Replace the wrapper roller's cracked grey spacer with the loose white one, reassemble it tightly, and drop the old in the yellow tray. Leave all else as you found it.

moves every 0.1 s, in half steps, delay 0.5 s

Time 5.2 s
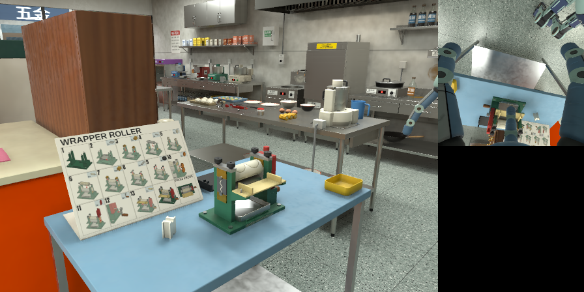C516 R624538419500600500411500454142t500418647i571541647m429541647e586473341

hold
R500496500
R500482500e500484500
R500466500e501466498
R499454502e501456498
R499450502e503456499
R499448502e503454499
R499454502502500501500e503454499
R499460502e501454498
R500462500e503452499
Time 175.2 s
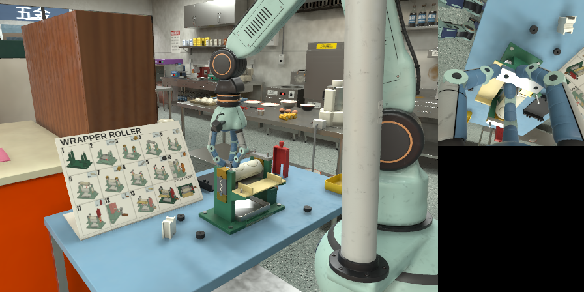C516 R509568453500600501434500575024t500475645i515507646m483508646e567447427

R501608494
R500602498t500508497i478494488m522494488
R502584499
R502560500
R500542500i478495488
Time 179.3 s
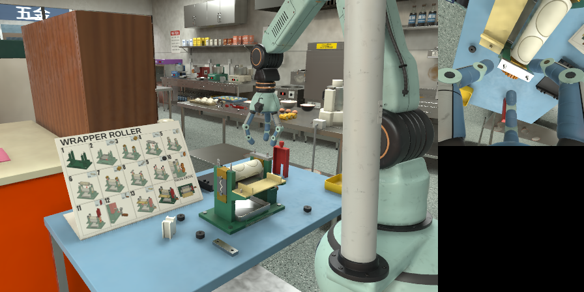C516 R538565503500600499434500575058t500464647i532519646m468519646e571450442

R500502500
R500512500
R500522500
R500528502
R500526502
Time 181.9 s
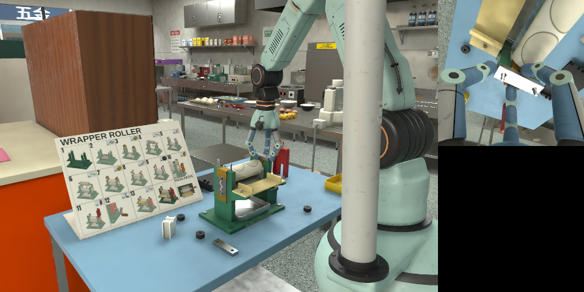C516 R538576504500600500434500575036t500468647i519511646m480512646e568453449

Rt500508497i491495495m509495495
Rt500514495i484491490m516491491
Rt500516494i480489488m520489488
Ri481491489m519490489
Rm519492490
Ri481493490
Rm519493490
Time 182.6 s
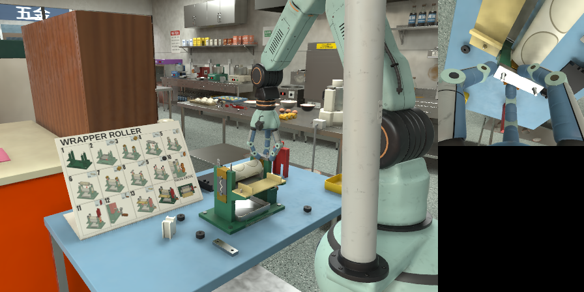C516 R538576504500600500434500575029t500471646i516509646m482510646e568453449

R500496502
R500476502
R500454502
R503434503
R513428505i481494489m520494490
R533442508t500509497i480494489
R552468513t500506499i488494494m511494494
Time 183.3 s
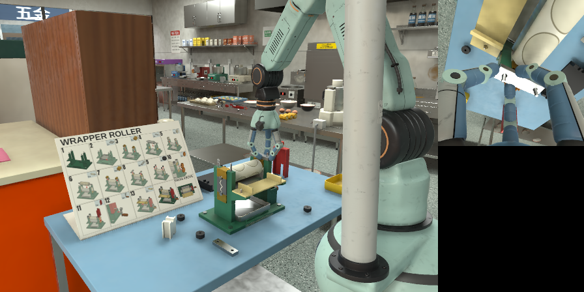C516 R538574504500600500434500575026t500473645i515507645m483508645e568453447

R570504517t500504500m509495496
R584534518t500493506i507505507m494504507
R580548517t500494505i505505506m495505506
R549534510t500497504i503504505m498504505
Rt500503501i499500502m502500502
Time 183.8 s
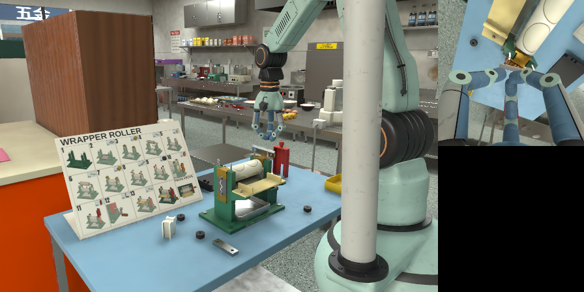C516 R545560506500600501434499575002t500485641i505502640m494503640e574449440

Rt500504501i497499501
R500500500500500500500t500505500i496498500m505497500
Rt500505500i495498500m505497500
Rt500506500
Rt500505500m504498499
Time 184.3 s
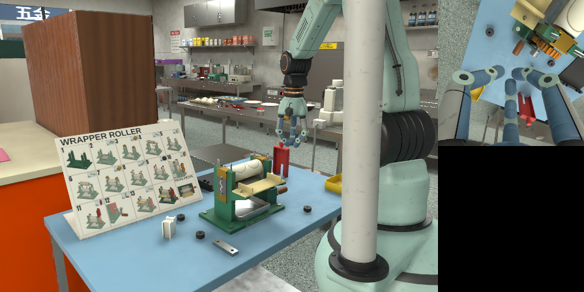C516 R560567509500600500434500575010t500482646i509505646m490506647e577450444

Rt500505500i497499499
Rt500506500
R499498506t500491499i510506498m491506498
R494496517498500500500t500488499i511507498m489507498
R488508540497498497500t500489499i510506499m490506499
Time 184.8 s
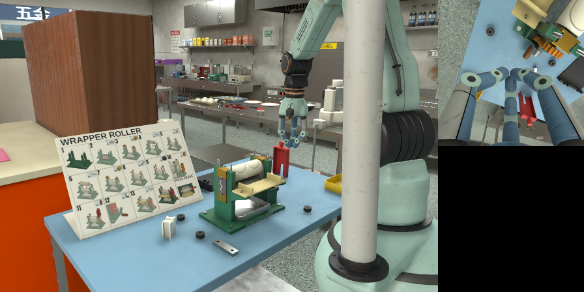C516 R561567509500600500434500575001t500489647i506503648m493503648e577450444

R482530566495498495500
R477550585493496494500
R474560599492496492500
R473564603490496491500
R471564604490494491500
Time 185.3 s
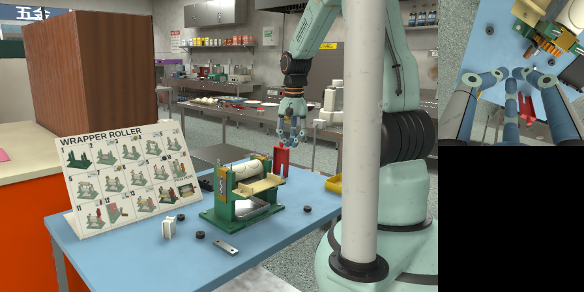C516 R560567511500600499434500575017t500482647i514508646m486508646e576451448

R471564602492494492500
R472568600492494492500
R477572587494496492500
R483576564495496495500
R491572537497496497500
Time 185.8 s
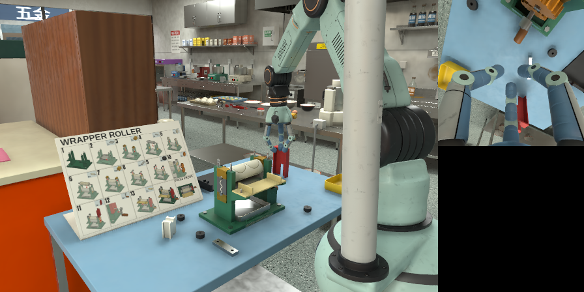C516 R553581536507599490431512572024t500480647i517510647m483510647e567472477

R499556514
R501536502
hold
hold
R500498500500500500500
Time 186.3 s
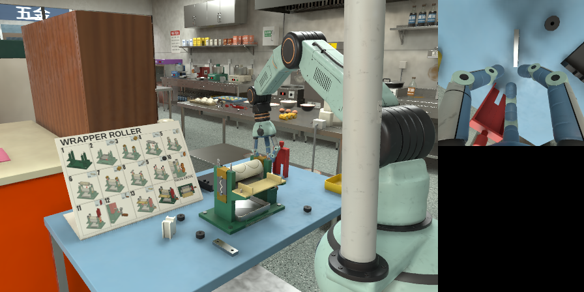C516 R547602558515597482429523567024t500480647i517510647m483510647e561503496

hold
hold
R502512499
R502524499500500498500
R505528497
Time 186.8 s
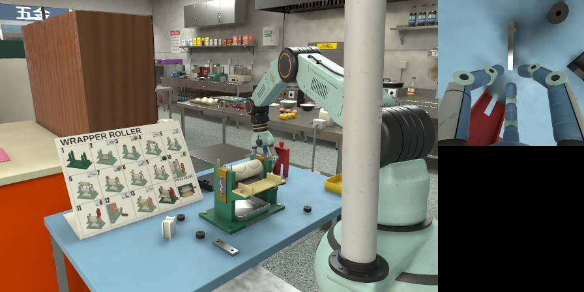C516 R548607559515597482429523567024t500480647i517510647m483510647e561505497

R505528497
R505526495
R503522495
R502512499
hold
R500500500
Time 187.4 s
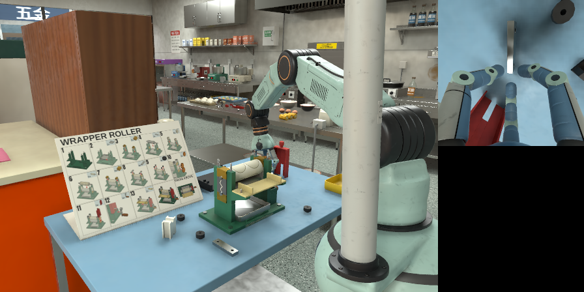C516 R548611558516597482429524567024t500480647i517510647m483510647e561508498

Rt500505500i496497500m505497500
hold
Rt500505500i496497500
Rt500505500i495497500m505497500
Rt500505500i495498500m505497500
